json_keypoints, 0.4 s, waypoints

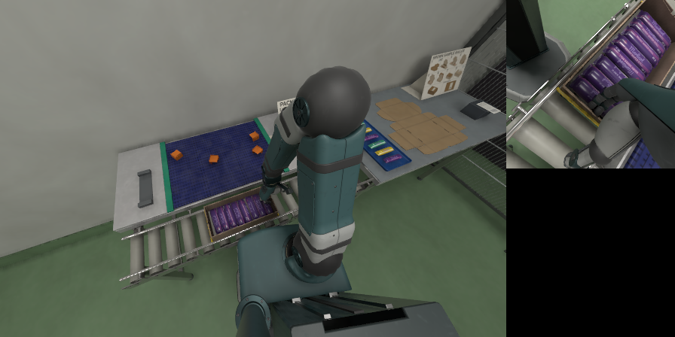R 327 19 891, 15 -58 -80, -20 77 -60, 75, tips 15 1 124, 21 92 125, 4 90 125. Base. Head -7 56. Camera 10 164 1608, 56 -7 -83, -12 -99 0
{"arm": {"points": [309.0, 89.1, 986.5, 336.5, -17.4, 919.2, 317.7, 55.8, 862.2], "thumb": [14.8, 1.3, 124.2], "index": [21.2, 92.2, 125.4], "middle": [4.3, 89.5, 124.9]}, "base": [0.0, 0.0, 0.000], "head": [-0.121, 0.976]}

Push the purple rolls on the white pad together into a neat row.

{"arm": {"points": [305.4, 93.7, 985.0, 335.8, -13.0, 918.4, 314.7, 61.5, 860.0], "thumb": [14.8, 2.2, 124.2], "index": [21.3, 92.4, 125.4], "middle": [4.3, 94.3, 125.9]}}
